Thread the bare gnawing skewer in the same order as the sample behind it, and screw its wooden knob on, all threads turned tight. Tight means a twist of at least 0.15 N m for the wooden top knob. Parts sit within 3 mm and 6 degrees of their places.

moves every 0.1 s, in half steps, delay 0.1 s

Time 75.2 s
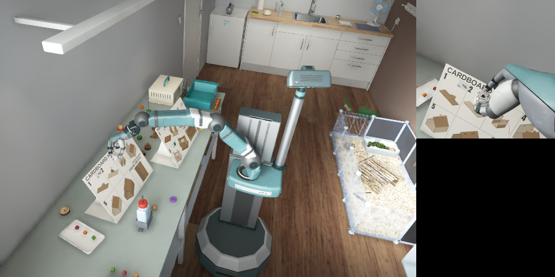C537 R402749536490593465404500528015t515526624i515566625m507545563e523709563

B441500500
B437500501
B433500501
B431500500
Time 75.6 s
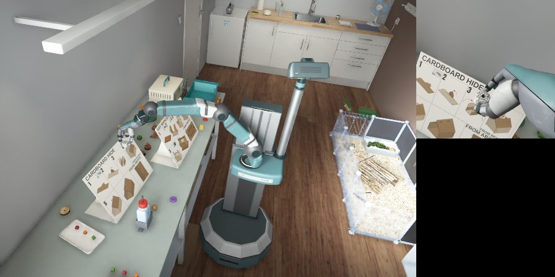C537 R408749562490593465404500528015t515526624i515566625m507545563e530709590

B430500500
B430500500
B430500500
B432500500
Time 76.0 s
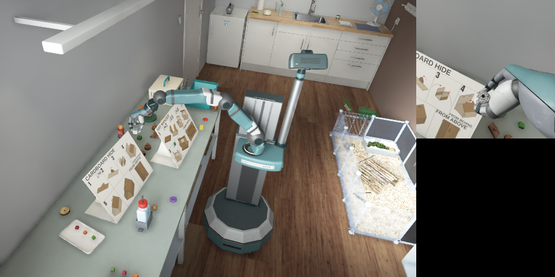C537 R416749592490593465404500528015t515526624i515566625m507545563e537709620

B435500501
B438500501
B442500500
B448500500
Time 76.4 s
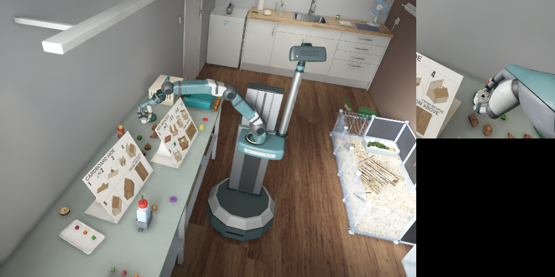C537 R422748619490593465404500528015t515526624i515566625m507545563e544709646

B454500500
B460500500
B467500500
B475500500
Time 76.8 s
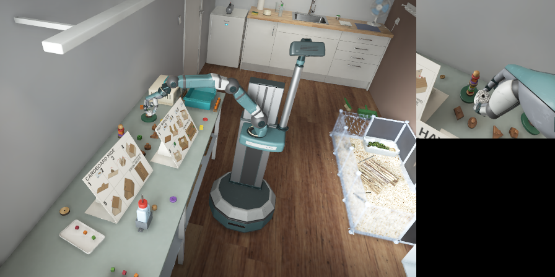C537 R427748636490593465404500528015t515526624i515566625m507545563e548709664

B482500500
B490500500
B497500497
B500500488
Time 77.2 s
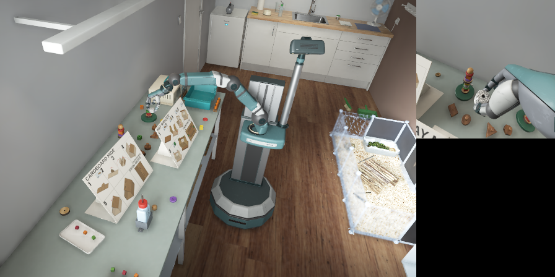C537 R428748642489593465404500528015t515526624i515566625m507545563e549709669

B501500473
R499500504 B500500457
R499500504 B500500445
B500500436
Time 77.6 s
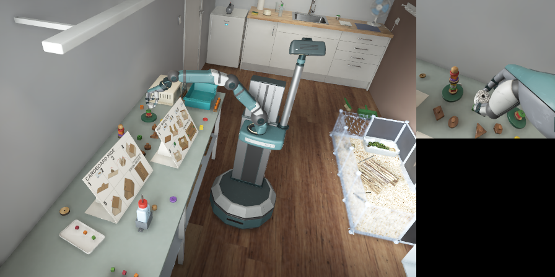C537 R423749663486593467408500539015t515526624i515566625m507545563e547709676

B500500431
R500500500 B500500429
B500500430
B500500434
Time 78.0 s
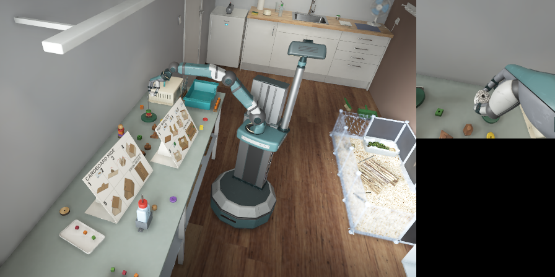C537 R421749704479593471419500558015t515526624i515566625m507545563e545709689

B500500442
B500500454
B500500467
R501498498 B500500481
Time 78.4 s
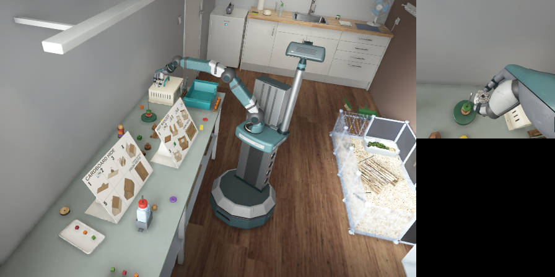C537 R425749731475593474428500570015t515526624i515566625m507545563e545709699

hold
R500500497
hold
hold
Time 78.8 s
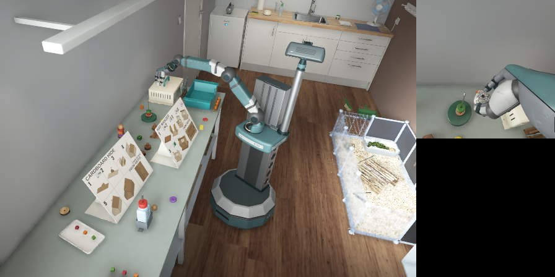C537 R425749733474593474429500570015t515526624i515566625m507545563e545709699

hold
R492510501
R480524503
R465542507
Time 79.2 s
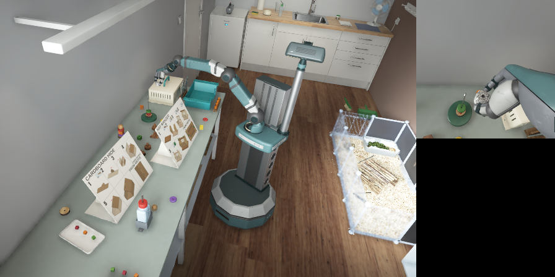C537 R423751733475593474429500570015t515526624i515566625m507545563e543711700

R453556510
R446562513500498500500
R449562512
R467548508
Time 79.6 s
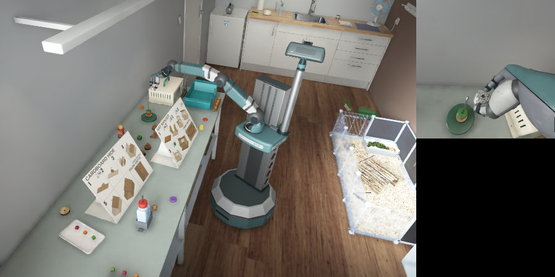C537 R412764735475593474428500569015t515526624i515566625m507545563e532724703

R484534505
R494516501
Rt500512497i502487496
R500500500
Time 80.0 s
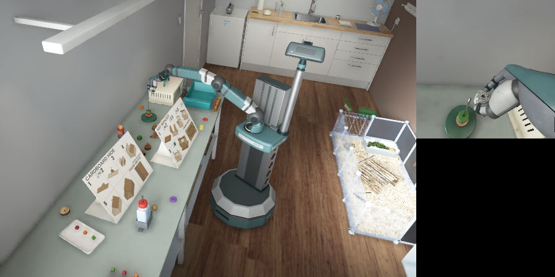C537 R410769736475593474428500569015t515526624i515566625m507545563e530727704

hold
hold
hold
R494500495
R488502489500498500500
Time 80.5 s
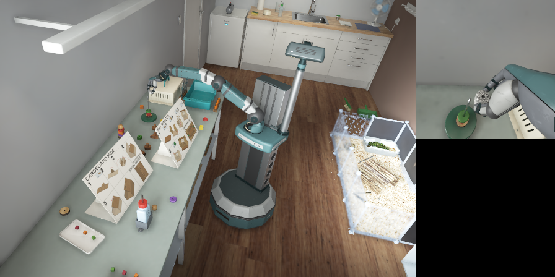C537 R410769736475593474428500570015t515525624i516566625m507545563e530727704

R482504484500496500500
R482506484
R484508488500498500500
R490510490
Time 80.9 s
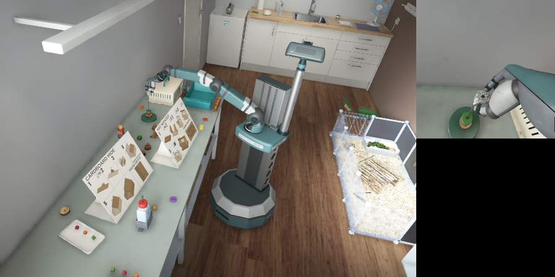C537 R406770733475593473427500568015t515525624i516566625m507545563e526733703

R496512495
R500514497
R500512500
R500514500
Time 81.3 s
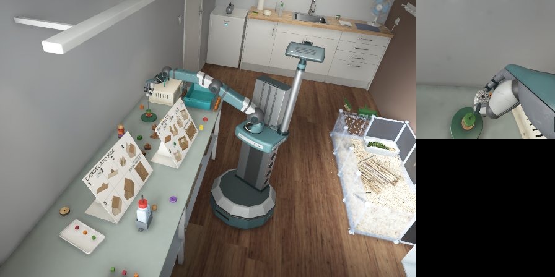C537 R405773732476593473426500568015t515525624i516566625m507545563e526733703

R500520500
R500526500
R500538500
R500548500
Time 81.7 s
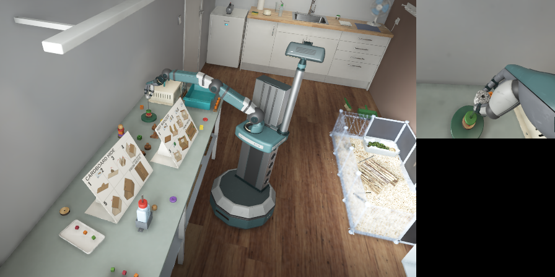C537 R405778732476593473426500568015t515525624i516566625m507545563e526733703

R500560500
R500572500
R500574500
R500570500
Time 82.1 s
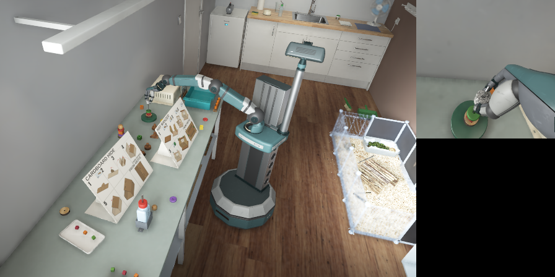C537 R405792732476593473426500568015t515525624i516566625m507545563e525735703

R500552500
R500536500
R500522500
R500514500t501510498i501491498
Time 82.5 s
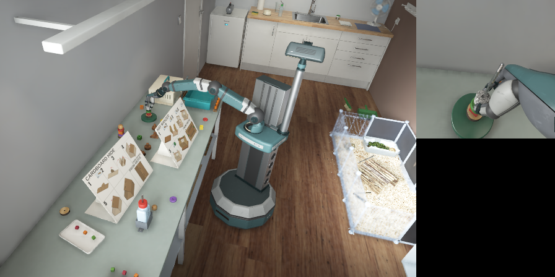C537 R405802732476593473426500568015t515525624i516566625m507545563e524737704

Rt500503499i500497499
Rt500499500i500501500
Rt500497500i500503500
Rt500495500i500505500
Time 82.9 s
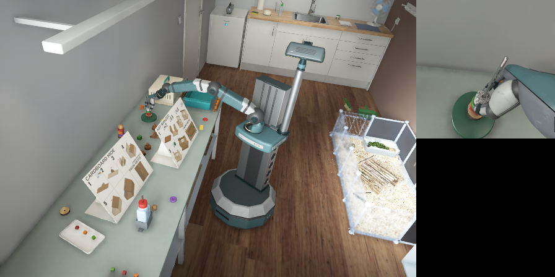C537 R405804732476593473426500568017t515524624i515567625m507545563e524737704

R500500500t500493500i500508500m500499505
Rt500496500i500506500m500499506
Rt500499500i500503500m500500506
Rm500500506
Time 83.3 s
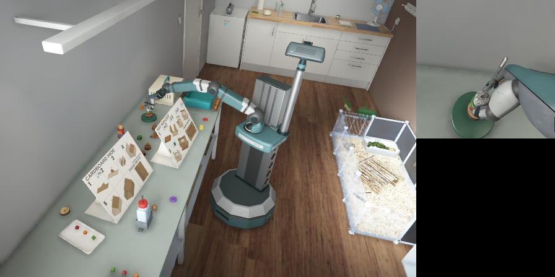C537 R405804732476593473426500568026t515518624i515575625m507544568e524737704

Rm500500505
Rm500500504
hold
hold
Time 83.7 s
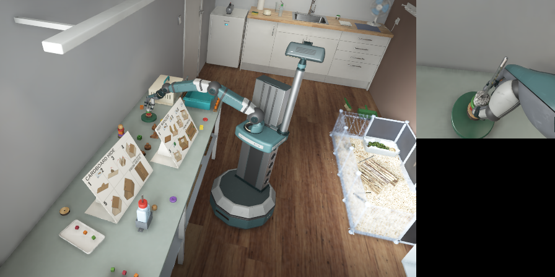C537 R405804732476593473426500568026t515519624i515575625m507544574e524737704

R505488506
R514476515
R524464525500504500500
R530458530500506500500t500496500i500504500
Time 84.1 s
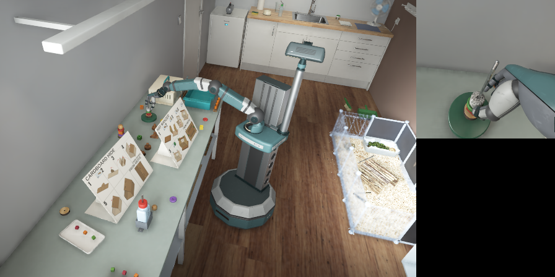C537 R408799735475593474427500569026t515519624i515575625m507544574e527733704

R527464527500506500500
R519474521
R509488512
R502496504
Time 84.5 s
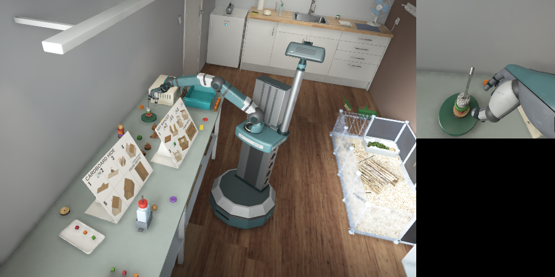C537 R412793739474593475429500571031t515515624i515579625m507544574e530728705

hold
hold
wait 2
B496500500
B486500500
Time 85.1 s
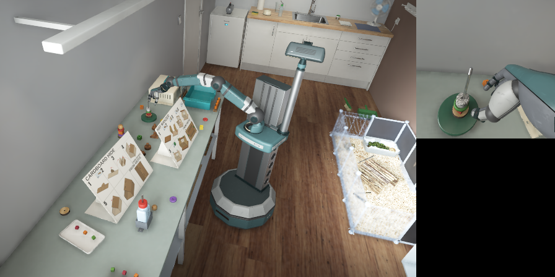C537 R412793740475593475429500571031t515515624i515579625m507544574e530728706

B471500500
B458500500
B448500500
B443500500
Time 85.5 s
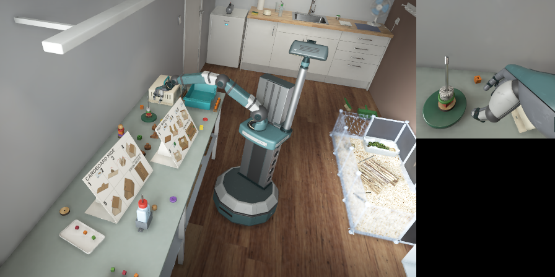C537 R424793752475593475429500571031t515515624i515579625m507544574e542728718

B442500500
B447500500
B455500500
B467500500
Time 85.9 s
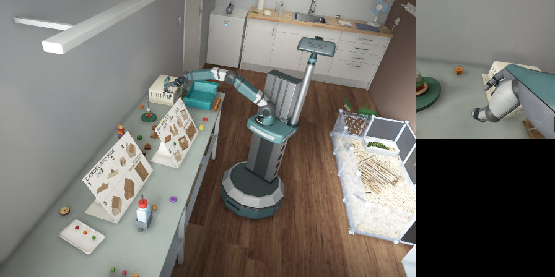C537 R439793770474593475429500571031t515515624i515579625m507544574e557728736

B481500500
hold
hold
hold
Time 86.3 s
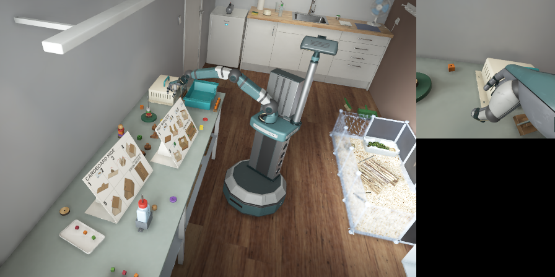C537 R442793773474593475429500571031t515515624i515579625m507544574e560728739

hold
hold
hold
R513502489
